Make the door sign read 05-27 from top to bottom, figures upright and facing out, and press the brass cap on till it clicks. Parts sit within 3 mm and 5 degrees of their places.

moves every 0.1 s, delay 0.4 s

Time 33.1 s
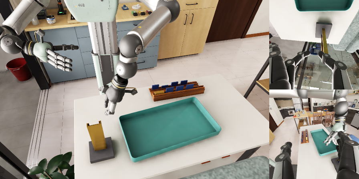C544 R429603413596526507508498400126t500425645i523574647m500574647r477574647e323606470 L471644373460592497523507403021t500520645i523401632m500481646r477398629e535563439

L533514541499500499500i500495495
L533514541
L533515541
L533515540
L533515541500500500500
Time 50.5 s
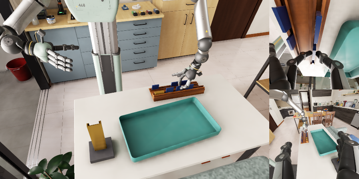C544 R429603413596526507508499400126t500425645i523574647m500574647r477574647e323606470 L575691461464593491523500403007t500512645i523397629m500488646r477398629e584564512

L499496501t500475484i500506505m500538473r500507506
L499490501t500475484i500506505m500539473r500506505
L498479500t500475485i500506505r500506505
L495469497i500507505r500506505
L485463489
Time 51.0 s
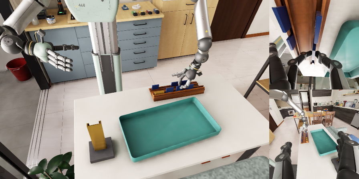C544 R429603413596526507508499400126t500425645i523574647m500574647r477574647e323606470 L575691461464593491523500403002t500509644i523401632m500490646r477400632e584564512

L474464480
L465472472i500504503r500502501
L461480467501500501500i500505503
L458483465
L458484466i500501500
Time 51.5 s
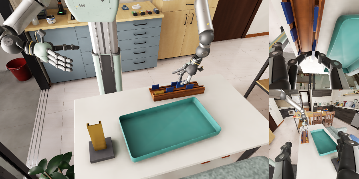C544 R429603413596526507508498400126t500425645i523574647m500574647r477574647e323606470 L573678458464593491523500403001t500508644i523410639m500490646r477410639e584559518

L458484467501500500500i500501500
L458483467i500502501e495507466
L458483467i500504502e493504463
L459483466500500500500
L458484467501500501500
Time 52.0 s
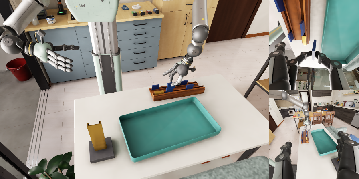C544 R429603412596526507508499400126t500425645i523574647m500574647r477574647e323606470 L552667440463593492523501403001t500508644i523415642m500490646r477416643e584562510

L458483467t500476486i500503501
L458483466
L459483467
L459483467501500500500i500502501e476499455
L458483467
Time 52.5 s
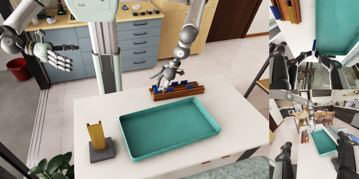C544 R429603413596526507507499400126t500425645i523574647m500574647r477574647e323606470 L530658421463593494523503403001t500508644i523419644m500490646r477416643e580565491

L458483467
L458483467500500500500
L459483467
L459484467500500500500
L459484468501500500500
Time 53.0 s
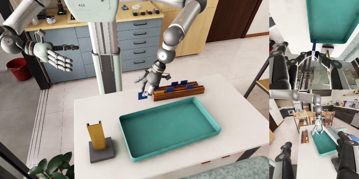C544 R429603413596526507508499400126t500425645i523574647m500574647r477574647e323606470 L508650402463593495523504403001t500508644i523422645m500490646r477416643e569566468

L459483468
L458483466
L460486467500500500500
L460489468
L462493469
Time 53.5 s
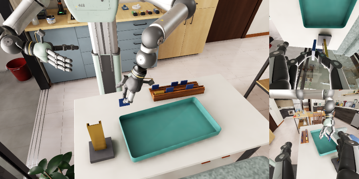C544 R429603413596526507508499400126t500425645i523574647m500574647r477574647e323606470 L486641382462593496523506403001t500508644i523423645m500490646r477416643e550564448

L469498475
L476501481
L486501488
L494500495e473498498
L499500500e486498499
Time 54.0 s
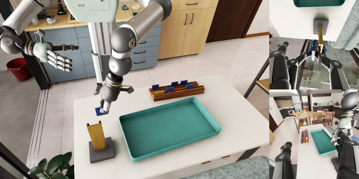C544 R429603412596526507508499400126t500425645i523574647m500574647r477574647e323606470 L464635363462593497523507403001t500508644i523423645m500490646r477416643e520559433

Le493500500
hold
hold
hold
hold
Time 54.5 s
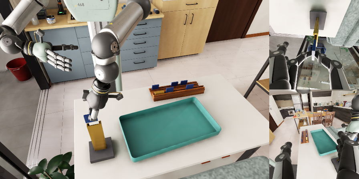C544 R428603413596526507508498400126t500425645i523574647m500574647r477574647e323605470 L456635356462593497523506403001t500508644i523423645m500490646r477416643e502557430

L502499504
L503499505
L503499505
hold
hold
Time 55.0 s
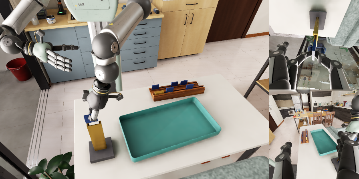C544 R428603412596526507508499400126t500425645i523574647m500574647r477574647e323605470 L456636356462593497523506403001t500508644i523423645m500490646r477416643e502557430

hold
L502504503502501501500
L504507503503501502500
L503507502e483505500
L502506502e491504499
